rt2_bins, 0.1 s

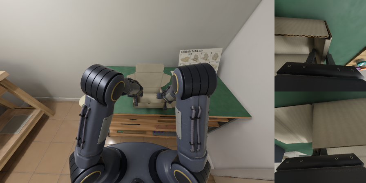R 540 -186 36, 65 2 -76, -2 100 0, 2. L 516 39 43, 41 8 -91, -2 100 8, 32. Base. Camera 48 2 656, 65 2 -76, 3 -100 0

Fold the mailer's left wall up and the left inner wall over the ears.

0 128 128 128 128 128 128 255 129 129 126 132 121 127 181 128 128 128
